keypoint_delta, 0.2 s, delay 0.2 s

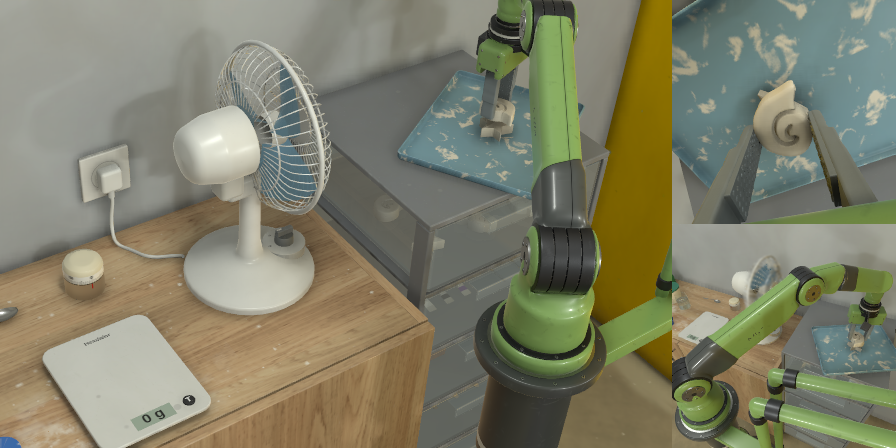R 323 1016 1582, 0 100 0, -58 0 -81, 45. Camera 1205, 3 63 78, 100 -5 0

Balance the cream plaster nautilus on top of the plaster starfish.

R502503503493500491507501511
